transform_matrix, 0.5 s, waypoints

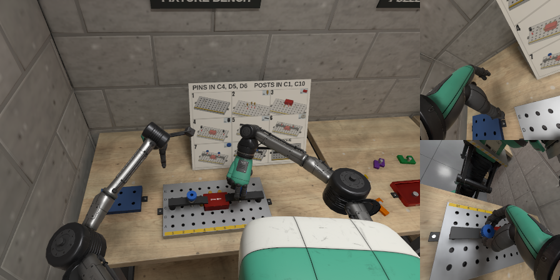R 483 -37 96, -1 -3 -100, -90 43 0, 28, tips 15 23 124, 24 66 125, 6 67 125, -10 43 56, -22 42 51. L 619 245 177, 2 3 -100, -98 -18 -2, 96, tips 17 11 123, 23 -103 125, 4 -99 126, -10 -40 66, -22 -39 60. Base. Camera -23 166 888, 69 -11 -71, -11 -99 4
right matrix: -0.433 -0.901 -0.011 0.483 -0.901 0.433 -0.025 -0.037 0.028 -0.001 -1.000 0.096; gripper: 0.028; thumb: 0.015 0.023 0.124; index: 0.024 0.066 0.125; middle: 0.006 0.067 0.125; ring: -0.010 0.043 0.056; little: -0.022 0.042 0.051
left matrix: 0.182 -0.983 0.019 0.619 -0.983 -0.181 0.028 0.245 -0.024 -0.024 -0.999 0.177; gripper: 0.096; thumb: 0.017 0.011 0.123; index: 0.023 -0.103 0.125; middle: 0.004 -0.099 0.126; ring: -0.010 -0.040 0.066; little: -0.022 -0.039 0.060
base: 0.000 0.000 0.000

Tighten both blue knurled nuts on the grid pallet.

right matrix: -0.433 -0.901 -0.012 0.483 -0.901 0.433 -0.026 -0.037 0.029 0.000 -1.000 0.095; gripper: 0.014; thumb: 0.018 0.040 0.120; index: 0.023 0.058 0.123; middle: 0.006 0.060 0.122; ring: -0.011 0.042 0.056; little: -0.021 0.042 0.051
left matrix: 0.303 -0.953 0.012 0.601 -0.953 -0.303 0.027 0.230 -0.022 -0.020 -1.000 0.170; gripper: 0.078; thumb: 0.015 0.000 0.124; index: 0.023 -0.090 0.125; middle: 0.006 -0.093 0.125; little: -0.021 -0.039 0.060
